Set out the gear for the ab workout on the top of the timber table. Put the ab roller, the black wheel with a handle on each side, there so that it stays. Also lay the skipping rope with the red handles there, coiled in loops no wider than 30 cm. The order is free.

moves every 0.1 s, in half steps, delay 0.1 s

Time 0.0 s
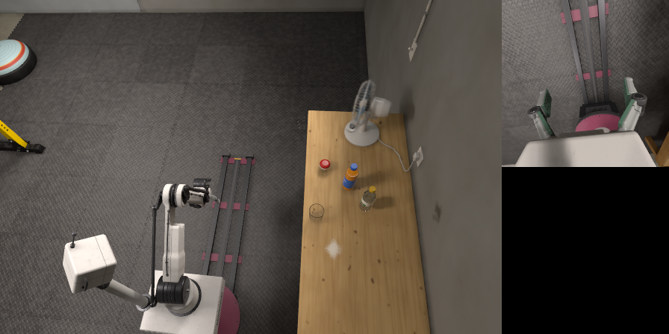C559 R386999498500600500599500489126e382867432

hold
R500504500
R500512500e500512500
R500524500e500524500
R500536500e501538498
R500548500e500548500
R500560500e501560503
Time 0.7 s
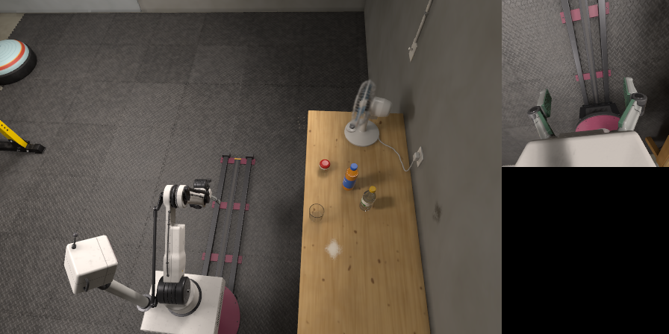C559 R386999498500600500599500489126e382872432

R500568500e501566506
R500566500e500564504
R500560500e501558503
R500548500e500548500
R500544500e500544500
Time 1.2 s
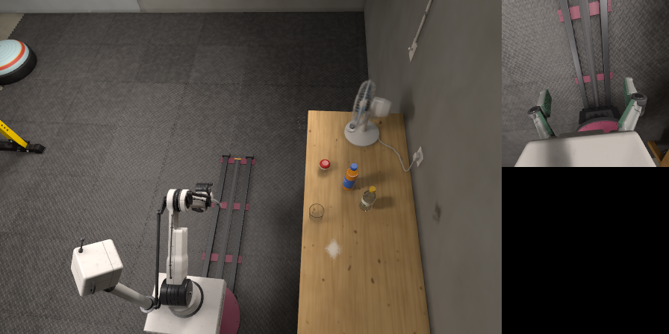C559 R386999498500600500599500489126e382885433

R500544500e499544497
R500546500e500546500
R500546500e500548500
R500550500e499550497
R500548500e499550497
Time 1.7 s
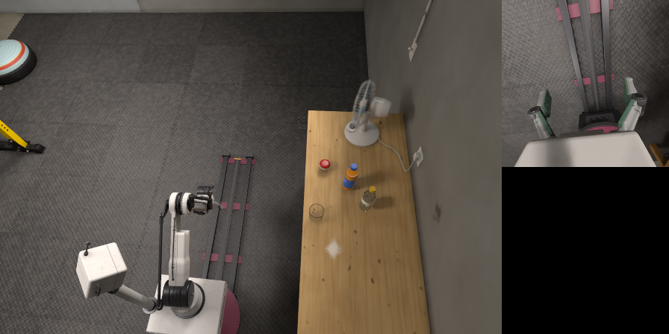C559 R386999498500600500599500489126e382895433

R500554500e500554500
R500556500e500556500
R500556500e500556500
R500554500e500554500
R500552500e500554500
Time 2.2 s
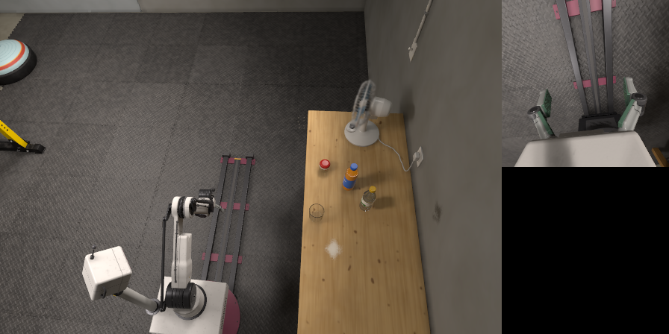C559 R386999498500600500599500489126e382906433

R500552500e500554500
R500548500e500550496
R500538500e499540494
R500524500e499526497
hold
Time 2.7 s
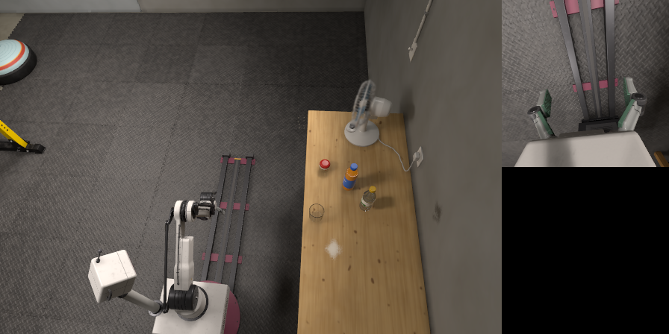C559 R386999498500600500599500489126e382916432

hold
hold
hold
B504500500
B510500500
B519500500
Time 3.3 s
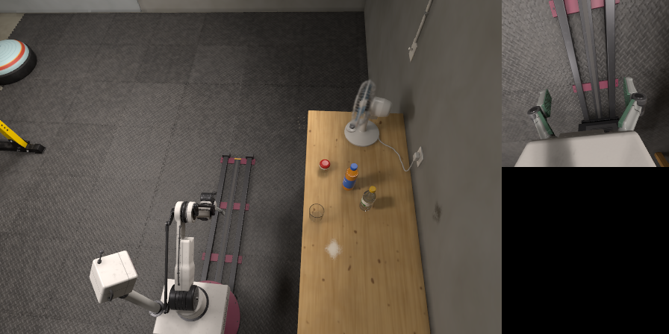C559 R386999499500600500599500489126e382916434

B528500500
B536500500
B543500500
B550500499
B556500499
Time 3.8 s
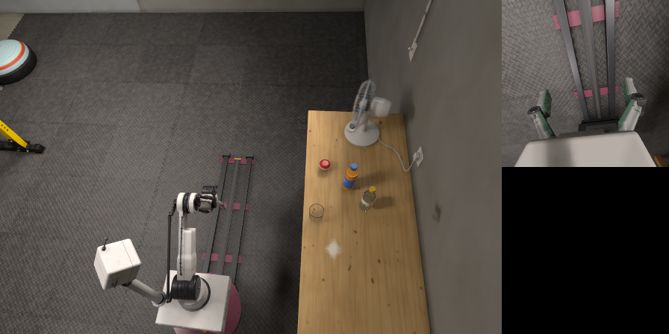C559 R388999516500600500599500489126e384916453

B562500500
B566500500
B569500500
B572500499
B574501499
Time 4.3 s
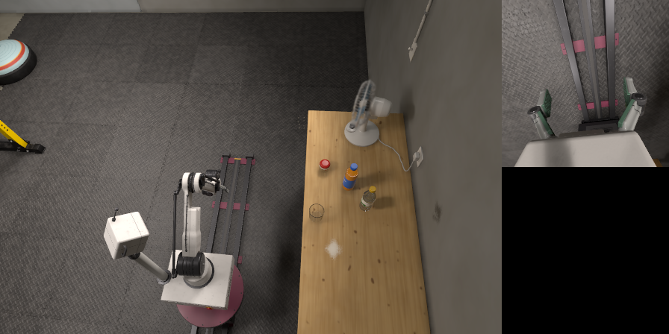C559 R392999549500600500599500488126e388916487

B574501499
B573500500
B572500500
B571500500
B567500500
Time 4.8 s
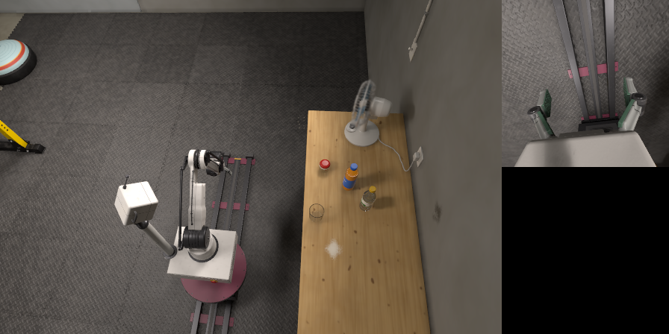C559 R396999587500600500599500488126e393916525

B563501499
B557501499
B552500500
B545500500
B538500500
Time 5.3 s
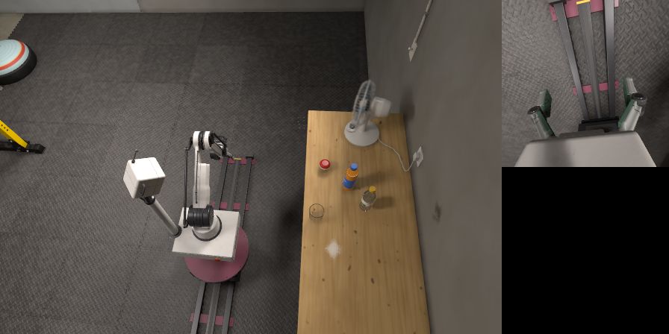C559 R400999617500600500599500488126e396916554

B530500500
B521500500
B513500500
hold
hold
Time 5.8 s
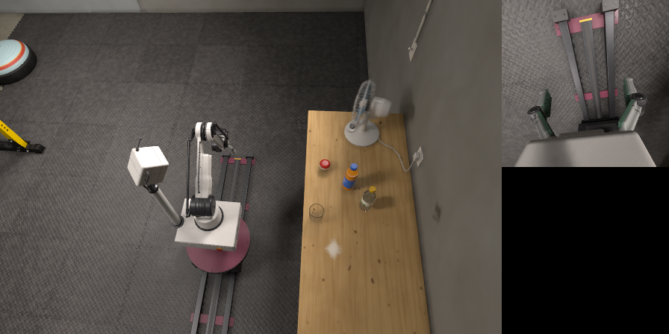C559 R402999629500600500599500488126e397916564

hold
hold
hold
R519498493503506499460
R538494484506512499460
R570488471510522499460
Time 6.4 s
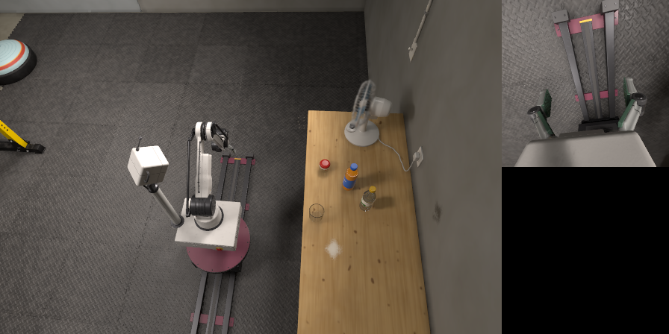C559 R403999629500600501599500487123e399916563

R595484463513530499462
R614482454514536497500
R625480449515540495500
R629478446515540495500
R630476447515540495500
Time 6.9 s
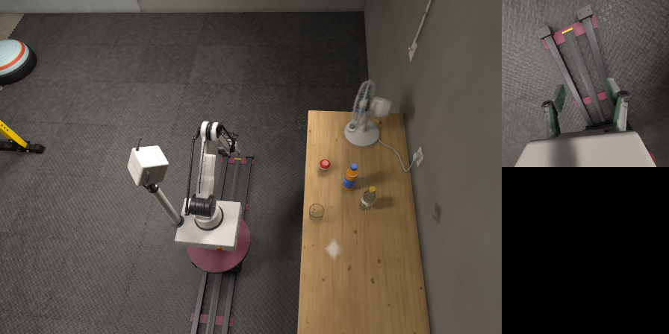C559 R424999620503599510593501464080e412909557

R632476448513540494500
R633476451511542493500
R633476451511542490500
R633476451511542490500
R632476448511540490500
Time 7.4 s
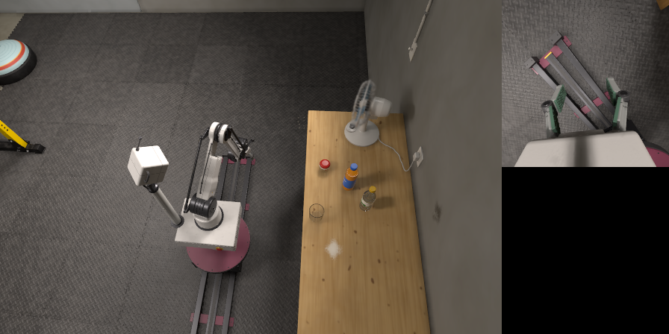C559 R452999609511598517578502438080e426904549

R633476447511540490500
R631478446510538488500
R631480446511538486500
R631480443511538483500
R630482440511538483500
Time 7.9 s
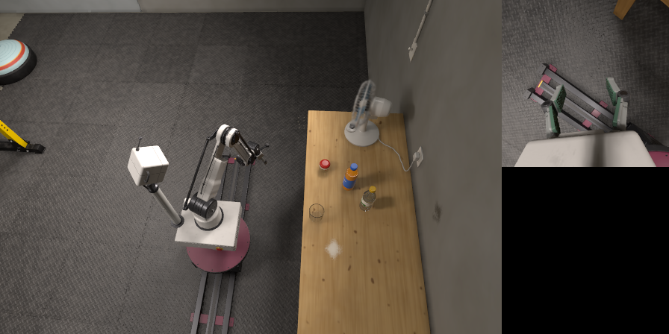C559 R480999598524595520558503418080e438901540

R628482439510538480500
R629484437510536480500
R629486437509534478500
R629486435508534477500
R629488435506534475500
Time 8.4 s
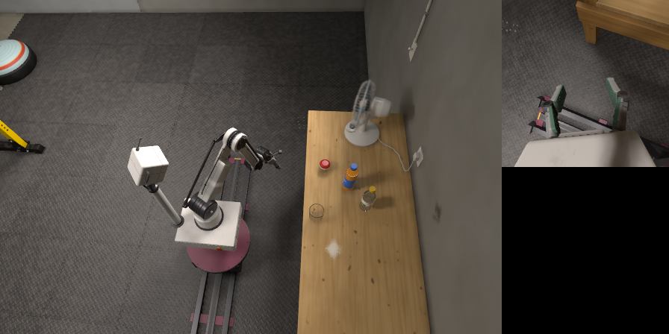C559 R508999585541589518534503406080e449902533

R627486434503534476500
R629486435502532478500
R629486435501532477500
R630486436499532478500
R628484436498532480500
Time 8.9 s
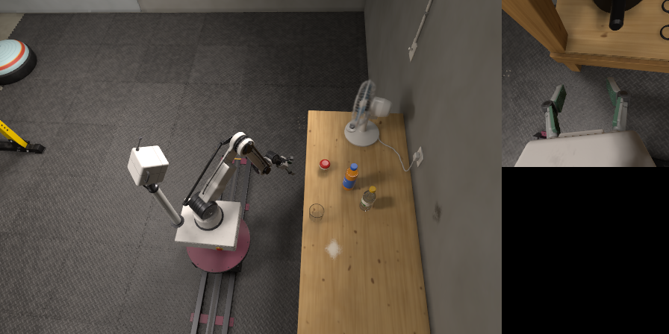C559 R535999571558581509511502401080e458905527

R623484440497530482500
R612484446497526482500
R591488458495522485500
R568492467498516489500
R538496484497510493500
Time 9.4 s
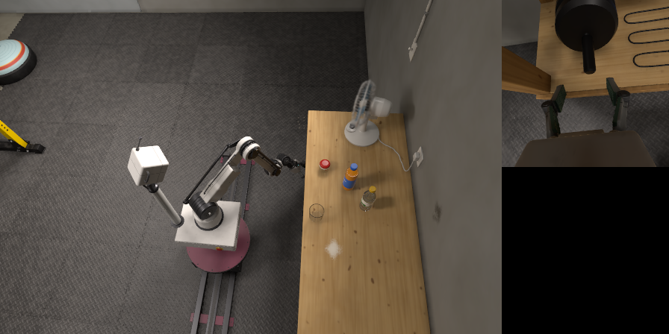C559 R559999559568573495492500400080e466910523

hold
hold
R500500500
hold
hold
R515510498499500494500
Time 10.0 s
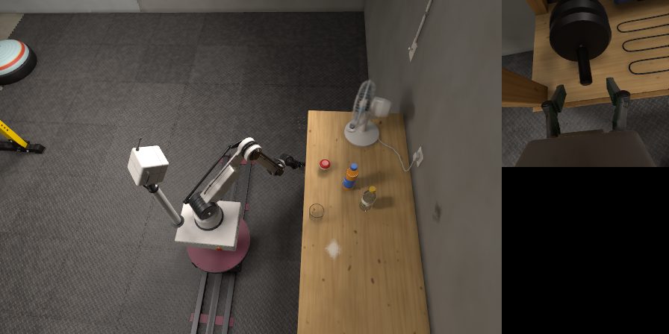C559 R562999557569572492489500401080e466911523

R533522497500500488500
R559540497498500480500
R577552494497500475500
R591560494497500472500
R598560491497500472500
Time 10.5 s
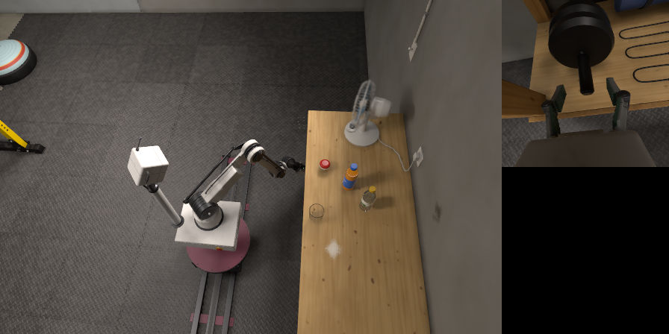C559 R572999557577563491489500401080e474924525

R591548491498500477500
R576536491498500485500
R558522494501500491500
R545514496500500496500
R540508497
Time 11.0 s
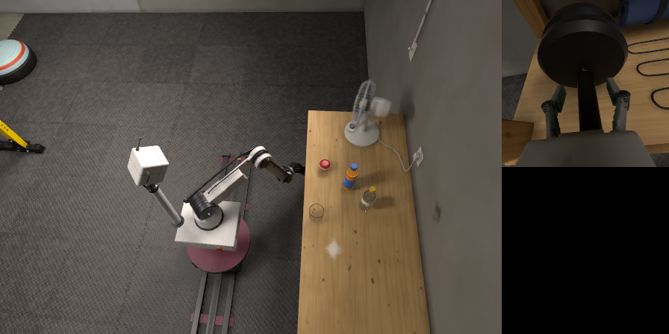C559 R589999555584553490488500401080e481939524

R534506498
R523504498
hold
hold
hold
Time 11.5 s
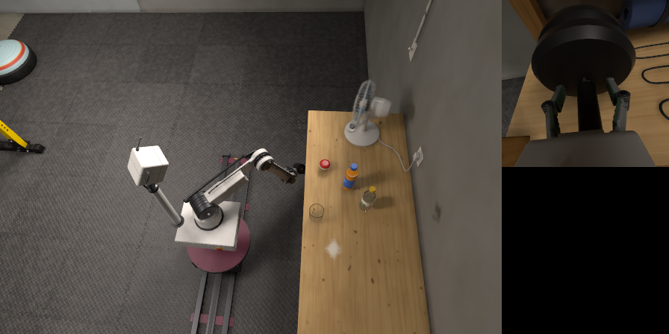C559 R594999555585552490488500401080e482941523

R503502499500500500490
R503502499500500500490
R503502499500500500490
R503502499500500500460
R503502499500500500490
R501502498500500500460
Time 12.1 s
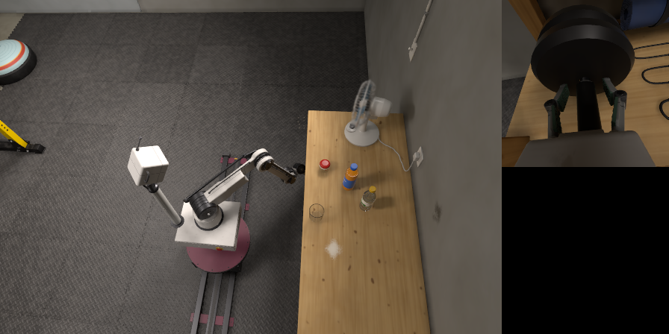C559 R594999554585552490488500401057e482941523

R501502498500500500490
R501500498500500500490
R503500499500500500490
R503500499500500500490
R503500499500500500490
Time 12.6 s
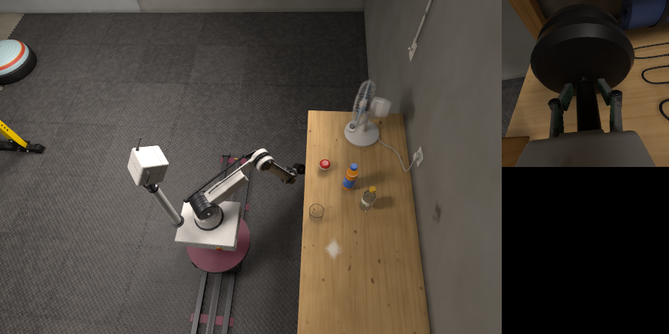C559 R594999554585552490489500401043e482941523

R502502501500500500490
R502500501500500500490
R502502501500500500467
hold
hold
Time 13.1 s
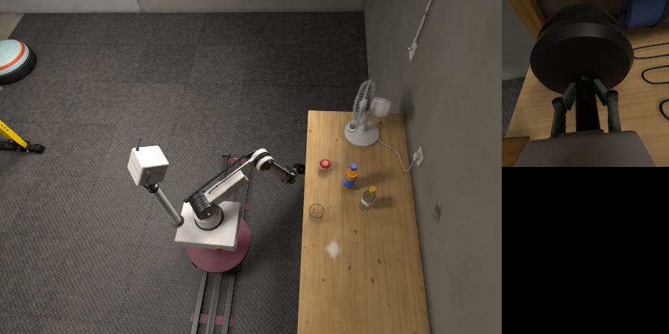C559 R594999554585552490488500401032e482941523

hold
hold
R503482499
R503466499
R500450500
R497448501
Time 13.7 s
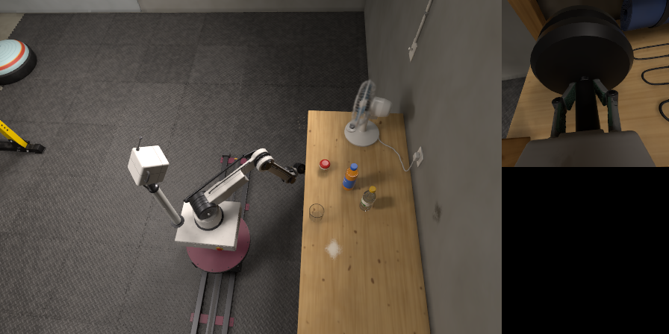C559 R595999554584553490488500401032e481937522

R497460501
hold
hold
hold
hold
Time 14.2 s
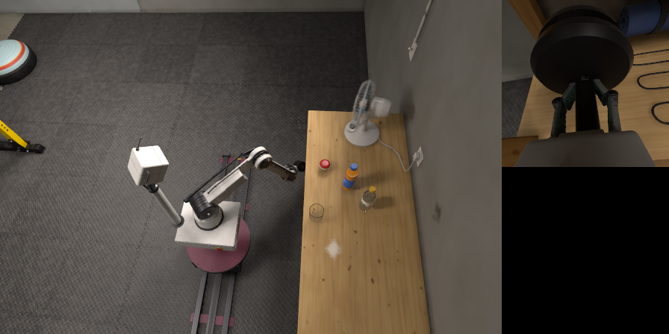C559 R595999554584553490488500401032e480933522

R486488500
R470480502500502496500
R448466503500504496500
R433456505499508494500
R410444507498510496500
R395434509499512497500
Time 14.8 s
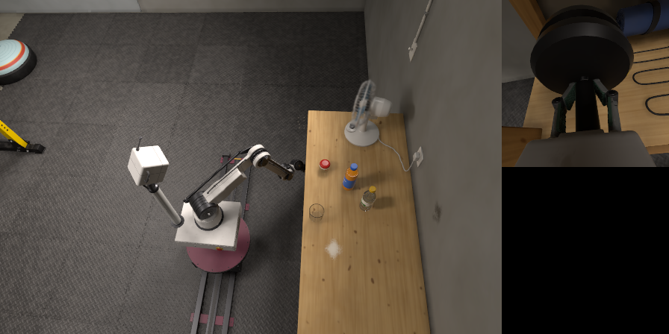C559 R586999555585552488486500401032e475926524

R383428509499512497500
R381424508499512497500
R379424509499512497500
R379422509499514497500
R379422509499514497500
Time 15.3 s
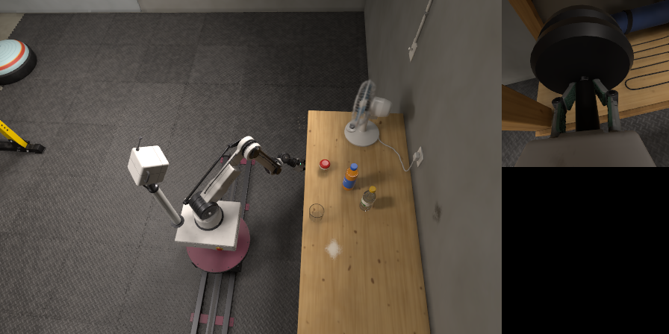C559 R561999557583552480476500403032e460908528

R380422510499514497500
R380422510499514497500
R380420510498514496500
R381420508498514496500
R383418509498514496500
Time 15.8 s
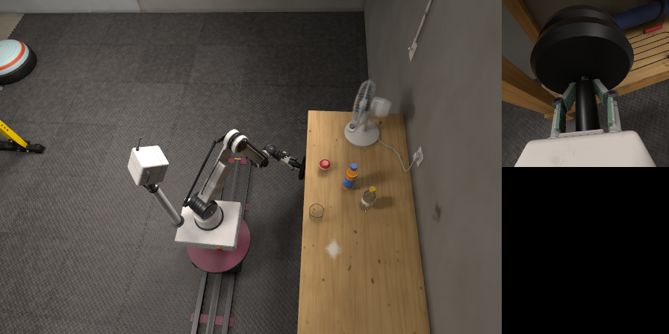C559 R536999559581552471466500406032e442893528

R385416510499514497500
R386414508498514499500
R389408508498514499500
R394404506499512497500
R403394507499512497500
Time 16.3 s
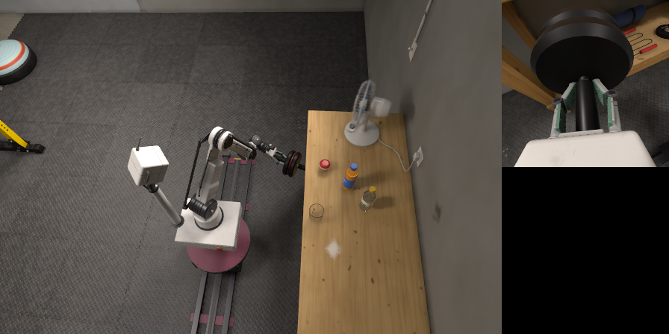C559 R512999561577552463456500410032e424879521

R413388507499510497500
R426378505498508496500
R437372503498506496500
R452366501
R467362500
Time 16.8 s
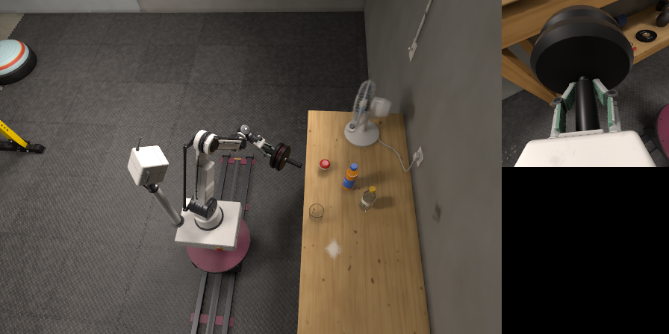C559 R495980562574552458450501413032e409867505

R487358499
R504358498498496496500
R528362494498492496500
R548368492498490496500
R570378490498486496500
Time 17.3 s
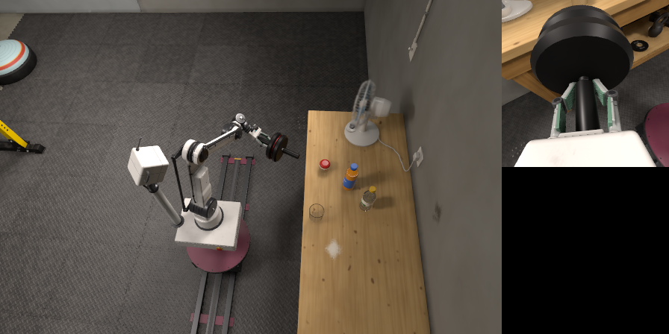C559 R494951561575552460452501412032e400861485

R586388488498484496500
R601402486498482496500
R611416485498482496500
R622432487498480496500
R629446487499480494500
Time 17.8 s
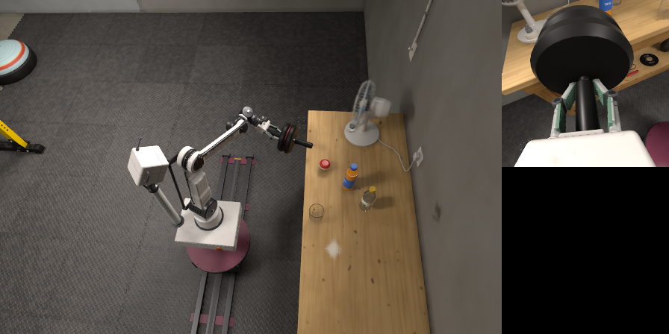C559 R514930559579552469463500407032e398859477

R634464486500480496500
R637478485500482496500
R638490483499482497500
R640496484498484496500
R640498484498484496500
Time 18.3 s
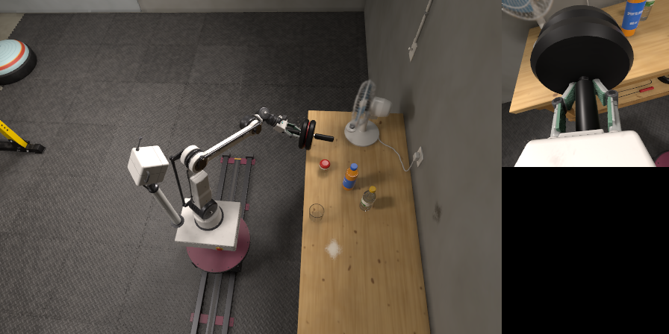C559 R543924556583552481477500403032e405861481

R640500484500486496500
R634500486500486496500
R623504485500488496500
R589516490
R555532495499496497500
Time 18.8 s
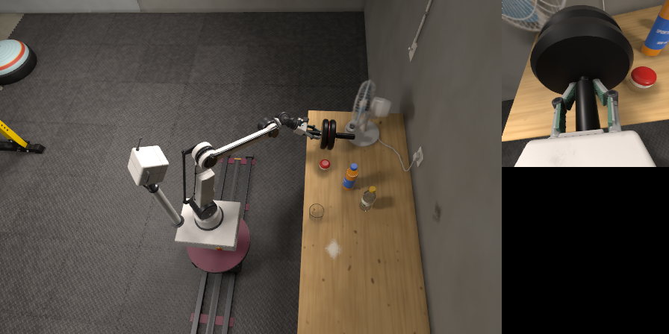C559 R571924553585552490488500401032e419864486

R524542499
R510544499499498497500
R503540499
R498534499
R499522502
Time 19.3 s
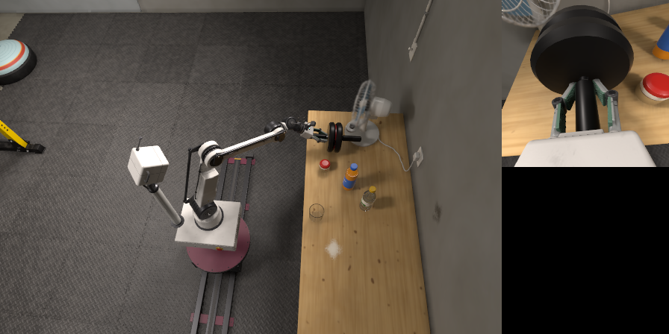C559 R576933552585552491489500401032e423866488

hold
R502508501
R503508499
hold
hold
R504510498501500503540
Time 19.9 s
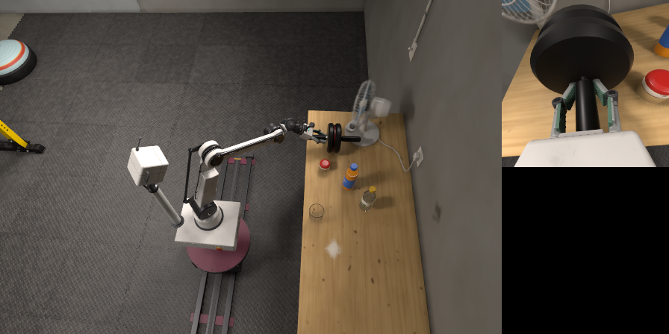C559 R576934552586550491489500401032e423866489

R504510498501500503540
R503508499501500503540
hold
hold
R506502499
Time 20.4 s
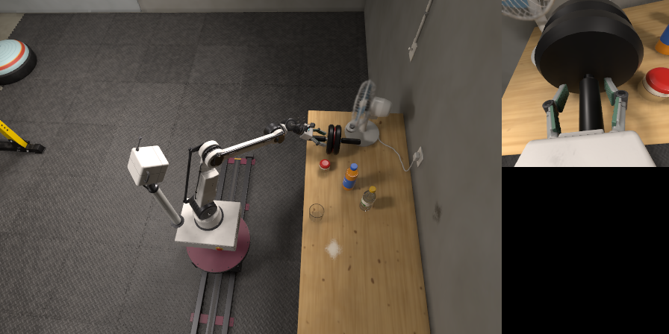C559 R575935552585552491490500401074e423866489

hold
hold
R496490500499500497477
R483478501
R465458504
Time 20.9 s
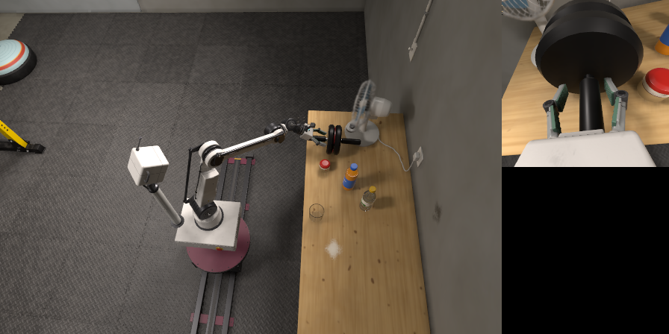C559 R575934552585552491489500401062e422865488

R451442507499502497500
R433424505
R419416505500504500500
R396428500502510508500
R383452495503516514500
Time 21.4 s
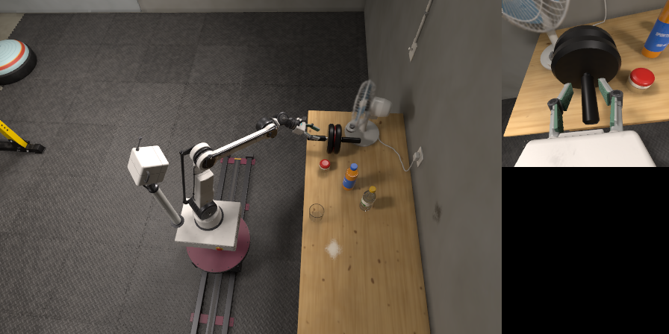C559 R560919553585552489487500401052e410861482

R374492486504522519500
R376528479505526522500
R395566472505528522500
R416592464505526522500
R442614456504524519500
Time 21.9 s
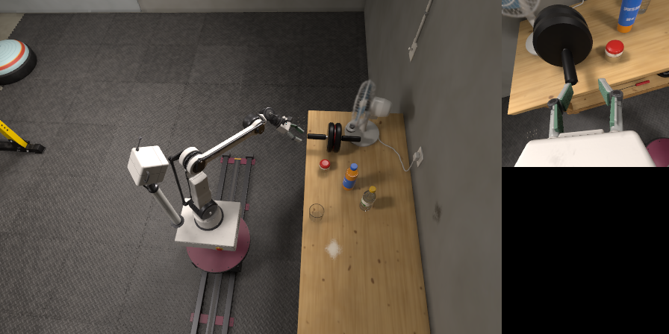C559 R536925549574564478470501404052e401860476

R460624451505522518500
R475628449506522513500
R482628446506520513500
R488628445505520510500
R491626440505518510500
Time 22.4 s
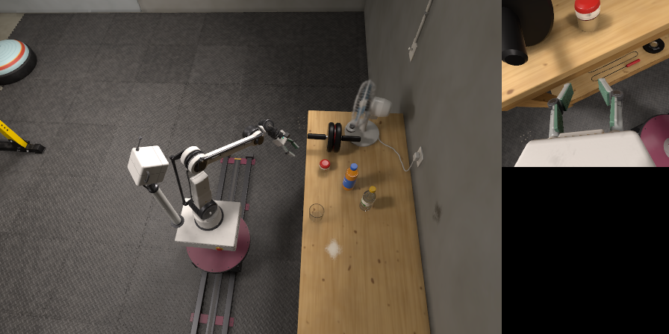C559 R530952538563571470456501410052e404860478

R495624437506518509500
R496622436506520509500
R496620431505520508500
R499618431505520508500
R501616427503522507500
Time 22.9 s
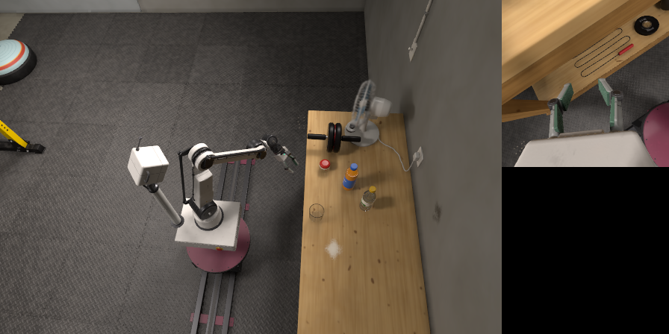C559 R529978524555575465444502417052e413862484

R502616426504522505500
R504614422504524505500
R505610421504524505500
R509608418504524505500
R508608415502526504500
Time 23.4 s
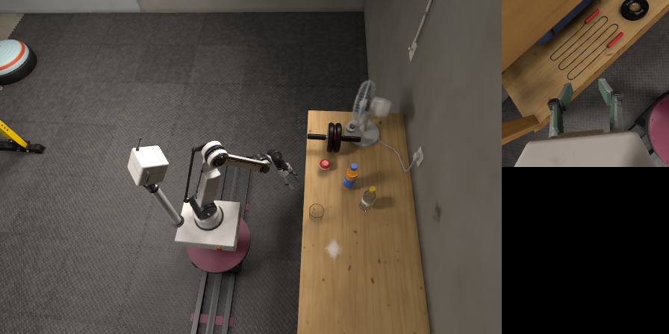C559 R531999507547578459431503427052e430868490

R511606412502526504500
R514602410502528504500
R515600408503528502500
R518598405502530501500
R519594403502530501500
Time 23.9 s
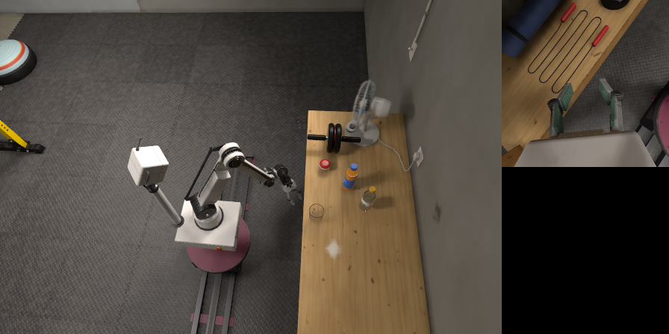C559 R533999488537580452418503443052e450880492

R521592402501532503500
R523590401501532503500
R525588397501532503500
R527584394501534503500
R530580393501536503500
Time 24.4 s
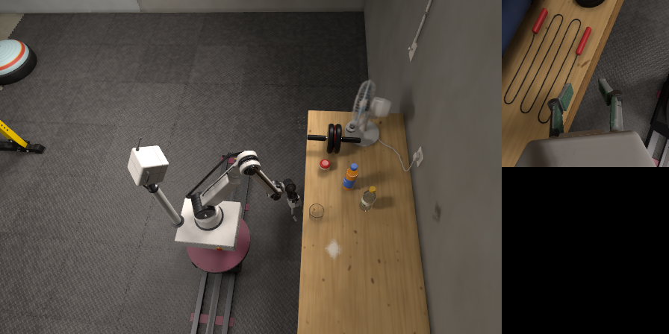C559 R538999466524580445407502463052e470895487

R532576393501536503500
R536570390503538502500
R541562386505538503500
R545556387508540503500
R545548391508538503500
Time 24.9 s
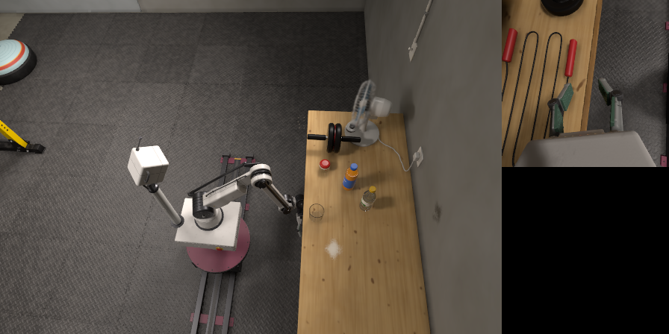C559 R546999443506582443400501490052e484909473

R544540400508536503500
R537530419506530502500
R528520440504522500500
R515512465503512499500
hold
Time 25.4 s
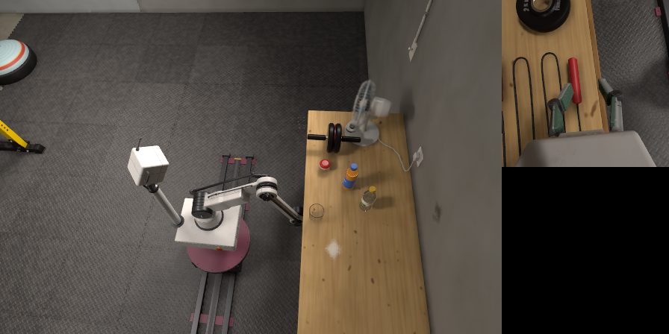C559 R554999427494585447401499511052e489918462

hold
hold
hold
R508510495500500500497
R516524489
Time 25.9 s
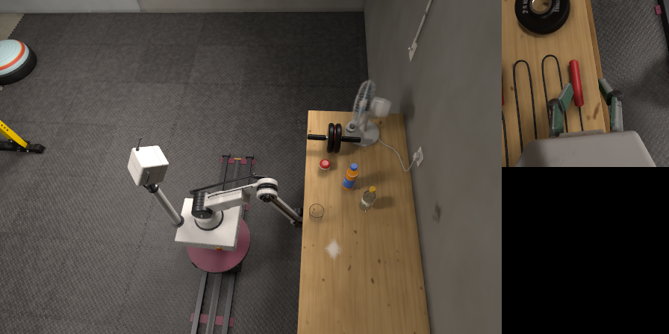C559 R554999426494585447401500512052e489918462

R530542479
R535552475
R535558475501500498500
R527556479
R517548487
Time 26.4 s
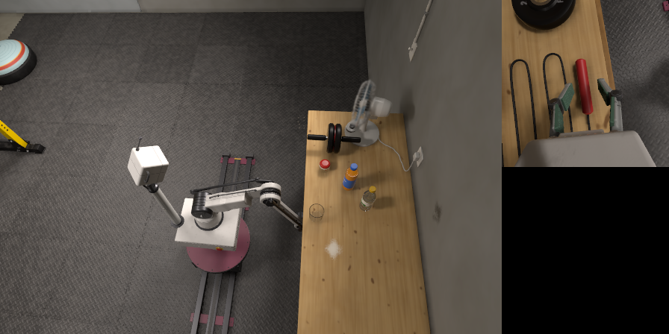C559 R560999421494585448401500512049e494929459

R510540492
R504534498
R501530498
R500522500
hold
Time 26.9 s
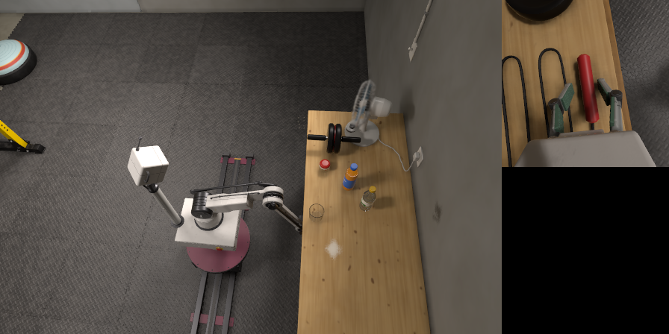C559 R562999420494585448401500512049e497936458

hold
hold
R500500500500500500460
R500500500500500500460
R500500500500500500460
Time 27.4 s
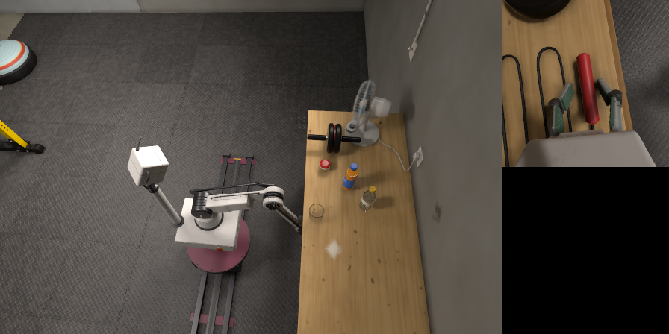C559 R562999420494585448401500512040e497936458

R500500500500500500460
hold
hold
hold
hold
R498484499
